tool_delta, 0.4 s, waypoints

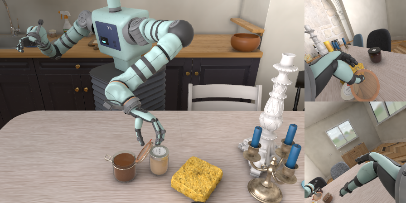R -515 262 1008, 72 20 -66, -67 -6 -74, 81, tips 13 -10 103, 18 89 104, 3 90 105. L -11 448 581, 9 85 -51, -93 26 26, 36, tips 13 -18 104, 18 -66 105, 4 -68 105. Camera 606, 0 47 89, 100 0 0

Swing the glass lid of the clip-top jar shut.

R500500499500500500500 L495517511501500503512t500509500i500497500m500498500
